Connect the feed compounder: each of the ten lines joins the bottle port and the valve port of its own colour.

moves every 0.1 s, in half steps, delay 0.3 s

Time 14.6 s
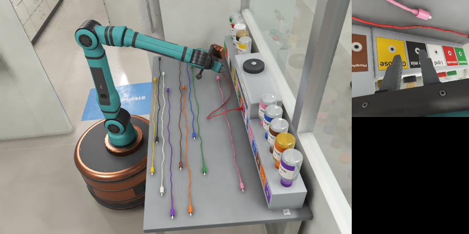C543 R538740597549568554426500567028

R492514673503458500500
R492514673503456501500
R492520667500456500500
R492526657500454500500
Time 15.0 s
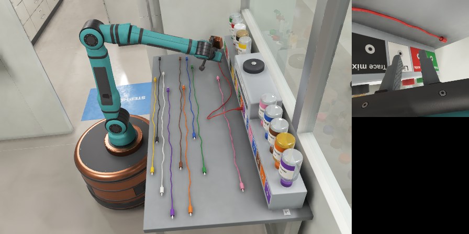C543 R537741621538569562414501551028

R494530634502458499500
R495532603503464501500
R498528567502472501500
R498518537
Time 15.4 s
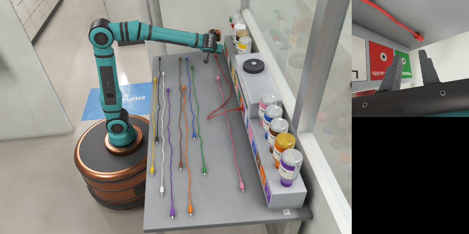C543 R536745647522569569404501529028

hold
hold
hold
hold
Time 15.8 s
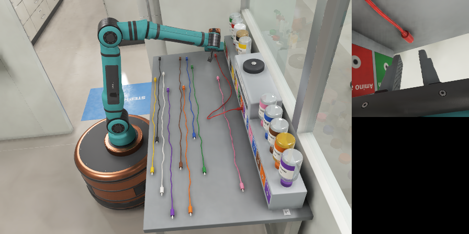C543 R535749658511568572401500515028

hold
hold
R497496496
hold
R497498496
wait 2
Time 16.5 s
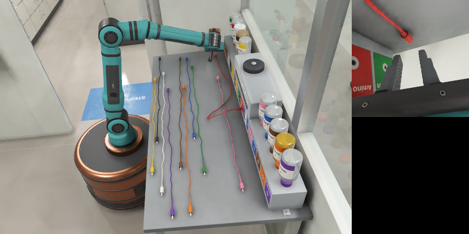C543 R535749658510568572401500514028

R500498498500496500496
R500500498500492500500
R500506500500486500500
R501516504500482498500
R499530512500484498500
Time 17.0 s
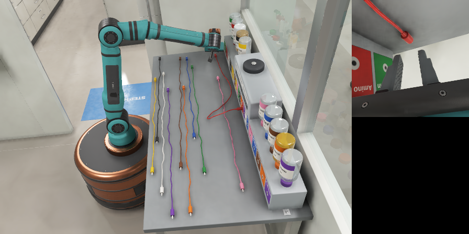C543 R535750658510568572401500514024

R500544518
R499546518
R499538514
R498522508
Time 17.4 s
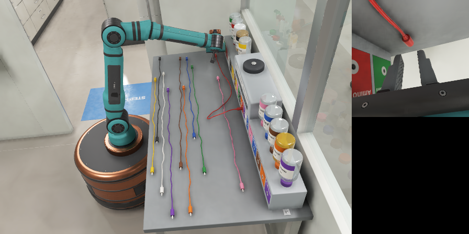C543 R536753659504568573400500505024

R498510502
hold
hold
R498498498500500500476
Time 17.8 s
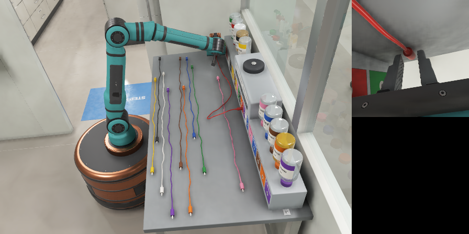C543 R536759662503568573400500504024

hold
hold
hold
hold
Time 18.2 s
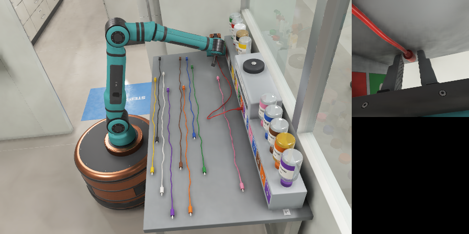C543 R536760662503568573400500504014

hold
R498482498
R496462498500502500500
R492432498500510500500
R488408499500522500500
R486402495500538500500
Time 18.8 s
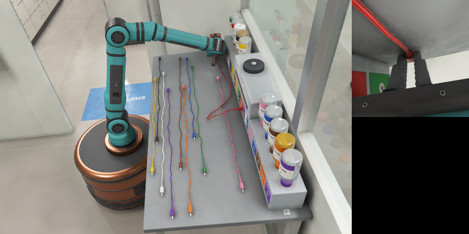C543 R536759662503568573400500504013

R483410487500550500500
R485430480502560500500
R489450476502564498500
R492468473501566498500
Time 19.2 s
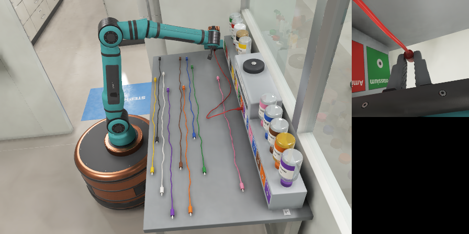C543 R534746661512569572401500517013

R493478471499566498500
R493486468500566500500
R494490468500566500500
R496494468499566498500
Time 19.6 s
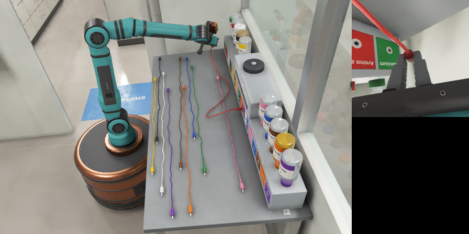C543 R533738657539568562415500553013

R496494469499564499500
R499496472499562499500
R501498473501558498500
R503502476501556498500
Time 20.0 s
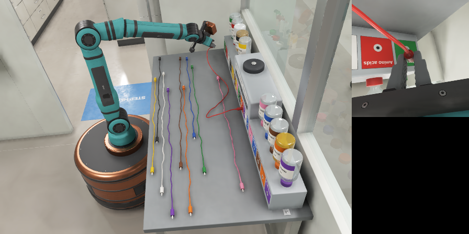C543 R532737652558569544440500580013

R509508478501554498500
R516514479500554500500
R533532484500552500500
R551548489501546498500
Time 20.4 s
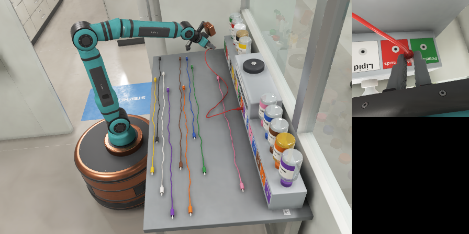C543 R533738648569569524467500594013

R554554494500534498500
R547548496500522498500
R528530498
hold
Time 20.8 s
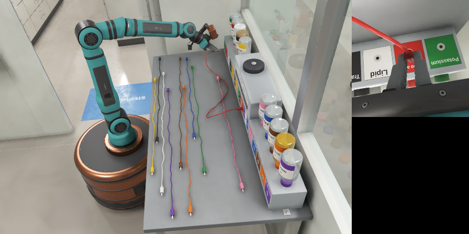C543 R538744647572569507490500599013

R504504498
hold
hold
hold
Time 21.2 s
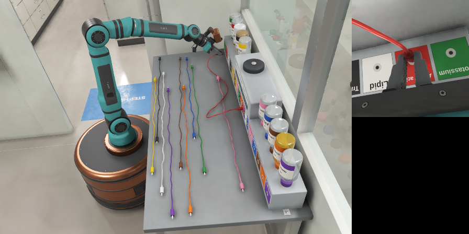C543 R543749647573568502497500600013

R504496498
R510496498
R518498499
R522498499
R524496499
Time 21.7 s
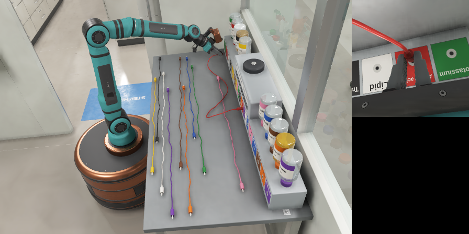C543 R544749646573568502497500600013

R524496499
R524496499
R522498499
R518498499
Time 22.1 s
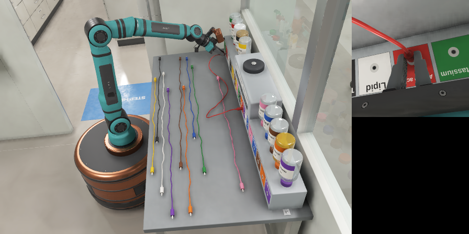C543 R547749647573569502497500600013

hold
R514498500
hold
hold
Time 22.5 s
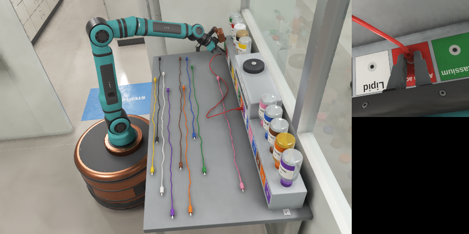C543 R549749647572569502497500600013

hold
R502498498
R498498498
R496498498
hold
R496498498
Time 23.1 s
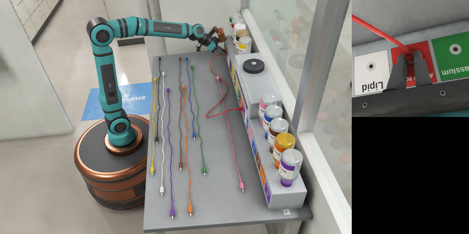C543 R549749647572569502497500600013

hold
hold
R496498498500500500510
R498498498500500500509
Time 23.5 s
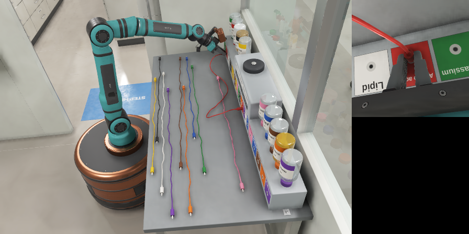C543 R549749647573568503497500600013

hold
hold
hold
hold
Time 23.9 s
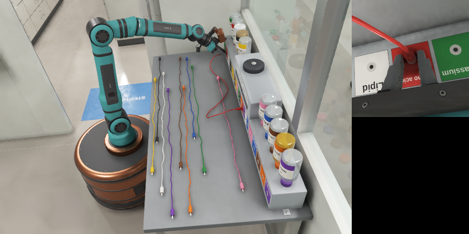C543 R549749646573568503497500600022

R492490498
R482478497500498500500
R460462499500496500500
R436444498500490500500
R408430496500484500500
R384420492500478500500
